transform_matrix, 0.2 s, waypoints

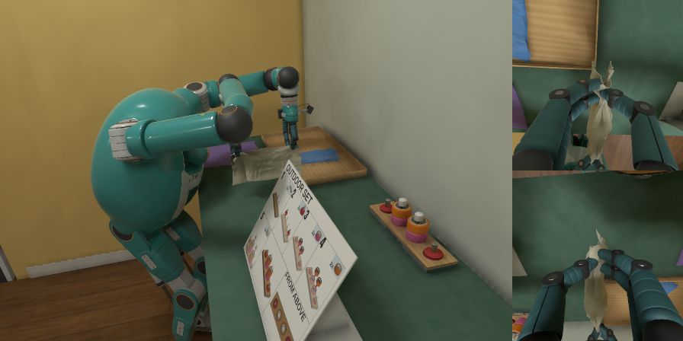R 289 33 183, 0 0 -100, -43 90 0, 0, tips 0 -8 143, 12 8 145, -12 8 145. L 468 116 183, 1 -1 -100, 43 -90 1, 0, tips 0 11 144, 12 -2 145, -12 -2 145. Base. Camera 692 -1062 667, -27 86 -43, 96 25 -9
right matrix: -0.904 -0.428 -0.002 0.289 -0.428 0.904 -0.001 0.033 0.003 0.000 -1.000 0.183; gripper: 0.000; thumb: 0.000 -0.008 0.143; index: 0.012 0.008 0.145; middle: -0.012 0.008 0.145
left matrix: 0.902 0.432 0.008 0.468 0.432 -0.902 -0.010 0.116 0.002 0.013 -1.000 0.183; gripper: 0.000; thumb: 0.000 0.011 0.144; index: 0.012 -0.002 0.145; middle: -0.012 -0.002 0.145
base: 0.000 0.000 0.000

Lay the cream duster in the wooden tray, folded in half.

right matrix: -0.905 -0.425 -0.002 0.292 -0.425 0.905 0.003 0.034 0.001 0.004 -1.000 0.183; thumb: 0.000 0.000 0.140; index: 0.012 0.002 0.143; middle: -0.012 0.001 0.142
left matrix: 0.902 0.432 0.008 0.471 0.432 -0.902 -0.010 0.117 0.002 0.013 -1.000 0.183; gripper: 0.001; thumb: 0.000 0.002 0.140; index: 0.012 0.006 0.142; middle: -0.012 0.005 0.142
